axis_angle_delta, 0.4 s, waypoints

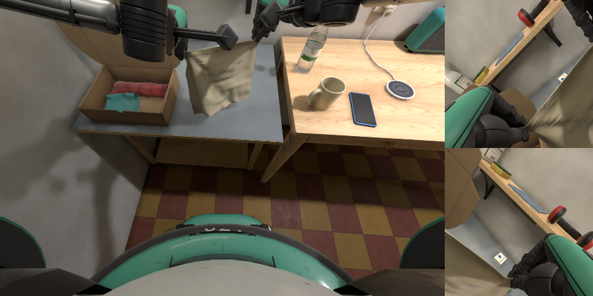R 587 -92 285, 34 16 -93, 85 37 38, 0, tips 14 45 125, 22 51 126, 4 51 127, -13 47 122, -28 49 110. L 515 99 288, 36 13 -92, -93 2 -36, 0, tips 15 -42 126, 22 -52 126, 6 -47 126, -13 -47 122, -27 -49 110. Base. Head 0 55. Camera 128 0 543, 46 0 -89, 0 -100 0

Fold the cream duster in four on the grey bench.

right position: 1.1 -0.8 -0.4; rotation: -0.20 -0.07 0.98 5.2; thumb: 0.5 3.1 -1.4; index: -0.2 -1.9 -0.8; middle: 0.1 -1.1 -0.6; ring: 0.0 0.0 0.0; little: 0.0 0.0 0.0
left position: -2.2 -2.6 -0.3; rotation: 0.00 0.15 0.99 5.7; thumb: 0.3 -3.4 -1.5; index: -0.4 2.1 -0.9; middle: -0.1 0.8 -0.5; ring: 0.0 0.0 0.0; little: 0.0 0.0 0.0
base: 0.0 0.0 0.0
head: 0.0 -0.3
